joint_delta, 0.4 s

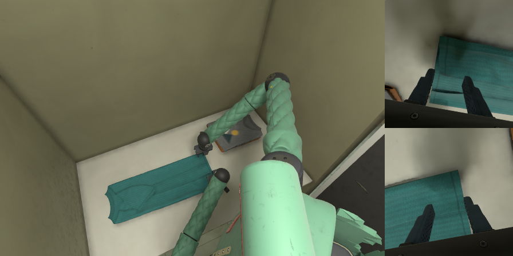R joints 73 76 -122 112 -129 49 96, 510 -541 79, 11 -9 -99, -66 -75 0, 49. L joints 25 -7 -87 93 6 -84 50, 369 -419 78, 31 -26 -91, 66 75 0, 46. Torso joints 930. Base. Camera 154 183 1404, 31 -53 -79, -88 -48 -2

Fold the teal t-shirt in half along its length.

R467466497461479468527500 L496506490464494543505500 B500500500
